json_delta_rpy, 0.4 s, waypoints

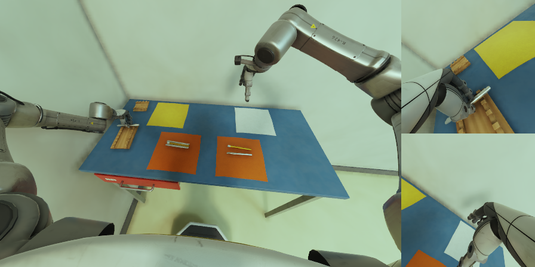R 670 -125 465, 0 0 -100, 100 0 0, 104, tips 9 -10 133, 25 112 135, 6 113 135, -11 113 131. L 678 534 163, -1 0 -100, -100 -8 1, 6, tips 17 -39 134, 25 -61 135, 7 -61 135, -11 -59 131. Base. Head 6 50. Camera 134 10 794, 63 7 -77, 11 -99 0

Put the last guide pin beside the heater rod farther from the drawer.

{"right": {"position": {"x": -0.2, "y": -0.3, "z": 0.1}, "rotation": {"roll": 0.1, "pitch": 0.0, "yaw": 0.0}}, "left": {"position": {"x": -1.5, "y": -10.7, "z": 28.9}, "rotation": {"roll": 0.0, "pitch": 0.0, "yaw": 0.1}, "grip": 0.00, "thumb": {"thumb_x": 2.9, "thumb_y": -27.6, "thumb_z": -11.8}, "index": {"index_x": -2.8, "index_y": 14.9, "index_z": -6.0}, "middle": {"middle_x": -0.7, "middle_y": 7.6, "middle_z": -3.6}, "ring": {"ring_x": -0.4, "ring_y": 4.7, "ring_z": -1.6}}, "base": {"forward": -0.1, "left": 0.0, "turn_left": 0.0}, "head": {"pan": 0.1, "tilt": 0.0}}
